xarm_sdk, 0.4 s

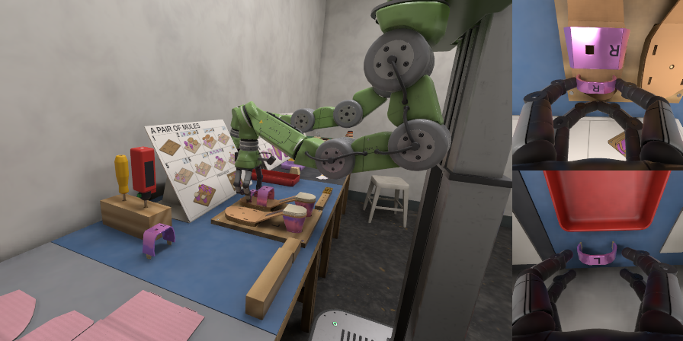R 736 -245 39, 24 0 -97, 1 100 0, 71, tips 18 -43 146, 18 43 146, -18 43 146, -18 -43 146. L 463 96 47, 0 0 -100, 0 100 0, 50, tips 18 31 146, 18 -36 146, -18 -5 140, -18 5 140. Base. Camera 107 835 347, 39 -88 -26, -91 -42 4
right.set_servo_cartesian([735.9, -244.7, 38.7, 179.8, 14.0, 179.5])
right.set_gripper_position(478)
right.move_thumb(18.0, -43.5, 146.0)
right.move_index(18.4, 43.5, 146.4)
right.move_middle(-18.4, 43.5, 146.4)
right.move_ring(-18.4, -43.3, 146.2)
left.set_servo_cartesian([463.4, 96.1, 47.4, -179.8, -0.1, 179.9])
left.set_gripper_position(337)
left.move_thumb(18.4, 30.5, 145.8)
left.move_index(18.4, -35.5, 146.0)
left.move_middle(-18.4, -5.0, 139.7)
left.move_ring(-18.4, 5.2, 139.8)
base.move(0.0, 0.0, 0.0)

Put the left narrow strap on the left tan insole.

right.set_servo_cartesian([736.7, -244.5, 36.6, 180.3, 14.0, 179.6])
right.set_gripper_position(259)
right.move_thumb(18.0, -31.3, 146.1)
right.move_index(18.4, 33.0, 146.5)
right.move_middle(-18.4, 23.8, 146.4)
right.move_ring(-18.4, -23.5, 146.3)
left.set_servo_cartesian([464.3, 96.6, 46.6, -180.1, 0.0, 180.0])
left.set_gripper_position(368)
left.move_thumb(18.4, 33.4, 145.7)
left.move_index(18.4, -38.0, 146.1)
left.move_middle(-18.4, -7.3, 139.4)
left.move_ring(-18.4, 7.6, 139.5)
base.move(0.1, 0.0, 0.0)
